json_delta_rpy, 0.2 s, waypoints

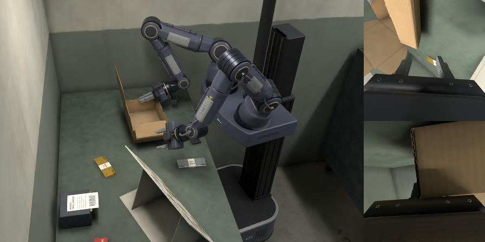R 434 -277 76, 94 -11 -34, 14 99 7, 8. L 488 97 136, 44 -65 -63, 17 74 -65, 55. Base. Camera 977 1318 1307, -34 -70 -63, -91 41 4

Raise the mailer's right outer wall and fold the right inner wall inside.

{"right": {"position": {"x": 0.9, "y": 0.1, "z": -0.3}, "rotation": {"roll": -1.6, "pitch": 0.4, "yaw": -2.8}, "grip": 0.04}, "left": {"position": {"x": 7.7, "y": -20.2, "z": -9.5}, "rotation": {"roll": -2.6, "pitch": 0.3, "yaw": 0.0}}}
